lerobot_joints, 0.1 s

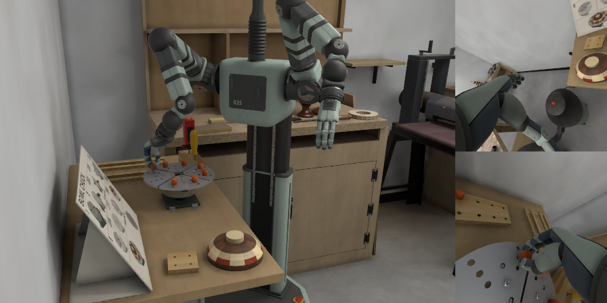R joints 126 4 30 121 63 -22 105, 372 -251 137, 0 0 -100, -24 -97 1, 13, tips 12 25 104, 20 49 105, 5 51 106, -9 36 47. L joints 159 -13 -51 132 -41 -3 -12, 416 352 319, -1 1 -100, -98 -18 0, 81, tips 13 31 88, 18 -110 90, 4 -111 90, -11 -111 88. Torso joints 820. Base. Camera 1505 608 654, -85 -42 -32, -45 89 1
{"right_j1.pos": 125.5, "right_j2.pos": 4.3, "right_j3.pos": 29.6, "right_j4.pos": 120.6, "right_j5.pos": 62.7, "right_j6.pos": -21.6, "right_j7.pos": 105.0, "right_grip.pos": 16, "right_thumb_x.pos": 12.4, "right_thumb_y.pos": 24.7, "right_thumb_z.pos": 104.3, "right_index_x.pos": 20.5, "right_index_y.pos": 49.4, "right_index_z.pos": 105.3, "right_middle_x.pos": 5.1, "right_middle_y.pos": 50.5, "right_middle_z.pos": 105.6, "right_ring_x.pos": -9.0, "right_ring_y.pos": 35.8, "right_ring_z.pos": 47.2, "left_j1.pos": 158.6, "left_j2.pos": -13.0, "left_j3.pos": -50.8, "left_j4.pos": 131.5, "left_j5.pos": -41.2, "left_j6.pos": -3.3, "left_j7.pos": -11.9, "left_grip.pos": 100, "left_thumb_x.pos": 12.8, "left_thumb_y.pos": 31.2, "left_thumb_z.pos": 88.5, "left_index_x.pos": 18.1, "left_index_y.pos": -110.3, "left_index_z.pos": 89.6, "left_middle_x.pos": 3.7, "left_middle_y.pos": -111.1, "left_middle_z.pos": 90.3, "left_ring_x.pos": -10.7, "left_ring_y.pos": -110.7, "left_ring_z.pos": 88.2, "t1.pos": 819.7, "forward.pos": 0.0, "left.pos": 0.0, "turn_left.pos": 0.0}

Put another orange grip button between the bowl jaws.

{"right_j1.pos": 124.7, "right_j2.pos": 4.1, "right_j3.pos": 29.4, "right_j4.pos": 120.2, "right_j5.pos": 62.5, "right_j6.pos": -21.1, "right_j7.pos": 105.2, "right_grip.pos": 0, "right_thumb_x.pos": 13.3, "right_thumb_y.pos": 38.3, "right_thumb_z.pos": 100.2, "right_index_x.pos": 19.1, "right_index_y.pos": 43.3, "right_index_z.pos": 103.2, "right_middle_x.pos": 4.8, "right_middle_y.pos": 43.5, "right_middle_z.pos": 102.5, "right_ring_x.pos": -9.1, "right_ring_y.pos": 35.8, "right_ring_z.pos": 47.1, "left_j1.pos": 158.6, "left_j2.pos": -13.0, "left_j3.pos": -50.8, "left_j4.pos": 131.5, "left_j5.pos": -41.2, "left_j6.pos": -3.3, "left_j7.pos": -11.8, "left_grip.pos": 100, "left_thumb_x.pos": 12.8, "left_thumb_y.pos": 31.4, "left_thumb_z.pos": 88.4, "left_index_x.pos": 18.1, "left_index_y.pos": -110.8, "left_index_z.pos": 89.8, "left_middle_x.pos": 3.7, "left_middle_y.pos": -110.4, "left_middle_z.pos": 90.6, "left_ring_x.pos": -10.6, "left_ring_y.pos": -110.9, "left_ring_z.pos": 88.1, "t1.pos": 819.7, "forward.pos": 0.1, "left.pos": -0.1, "turn_left.pos": 0.0}
